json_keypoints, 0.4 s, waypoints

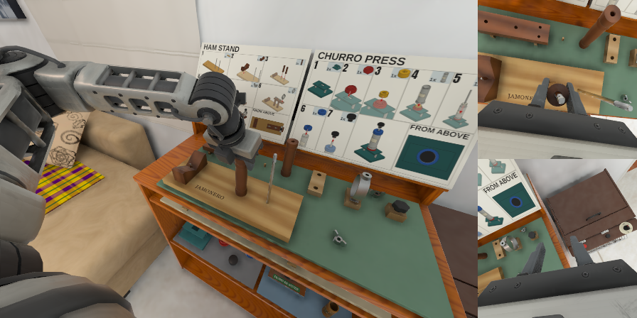R 434 -317 260, 51 -14 -85, -26 -97 0, 50. L 430 179 140, 44 -5 -90, -11 -99 0, 32. Base. Camera 117 38 424, 70 34 -62, 44 -90 0
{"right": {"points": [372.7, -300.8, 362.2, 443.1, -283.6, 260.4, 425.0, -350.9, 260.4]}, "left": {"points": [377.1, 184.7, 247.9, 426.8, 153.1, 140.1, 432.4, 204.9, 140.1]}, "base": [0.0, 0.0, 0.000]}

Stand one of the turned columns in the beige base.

{"right": {"points": [372.4, -301.9, 361.8, 442.7, -284.4, 260.0, 424.9, -351.9, 260.0]}, "left": {"points": [377.3, 184.7, 247.9, 427.4, 158.0, 140.1, 431.8, 200.0, 140.1]}, "base": [0.1, 0.0, -0.001]}
